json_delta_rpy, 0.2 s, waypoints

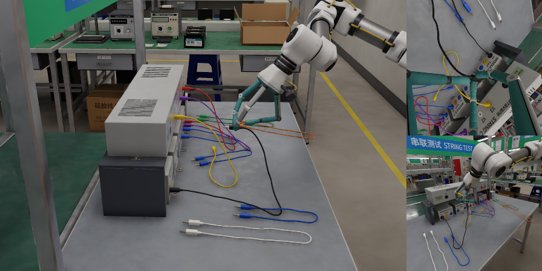R 691 -20 981, 58 6 -82, 81 9 58, 12, tips 0 -16 168, 10 3 197, -10 3 196. Base. Camera 736 1152 1460, 4 -92 -40, -100 -4 0

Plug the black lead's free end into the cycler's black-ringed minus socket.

{"arm": {"position": {"x": 13.3, "y": -0.3, "z": 41.0}, "rotation": {"roll": 0.2, "pitch": 0.0, "yaw": -2.3}, "grip": 0.00, "thumb": {"thumb_x": 0.0, "thumb_y": 0.2, "thumb_z": 0.2}, "index": {"index_x": -11.6, "index_y": -3.0, "index_z": -4.2}, "middle": {"middle_x": 10.7, "middle_y": -1.8, "middle_z": -4.1}}}
